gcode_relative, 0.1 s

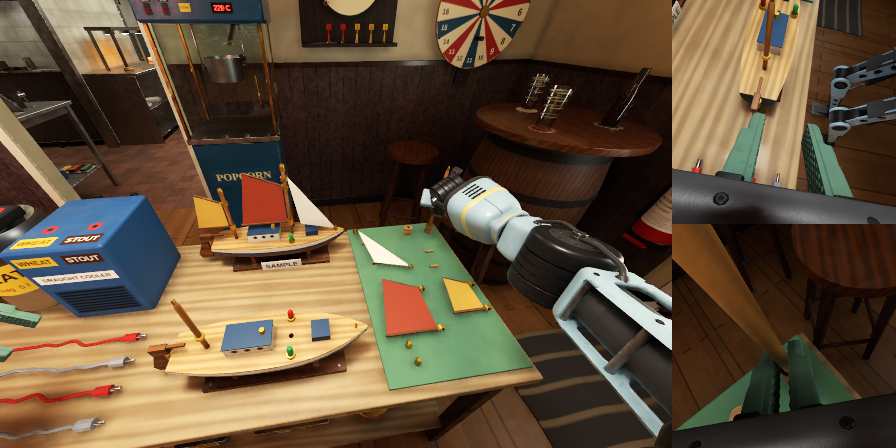R 800 -433 115, 62 -33 -71, -47 -88 -1, 9. L 395 389 272, 0 -71 -71, -100 0 0, 34. Base. Head -8 39. Camera 189 -11 585, 77 -10 -63, -13 -99 0

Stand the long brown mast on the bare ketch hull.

T1 G91 G1 X0.2 Y-0.1 Z5.1 A0.0 B0.0 C0.0 S6.5
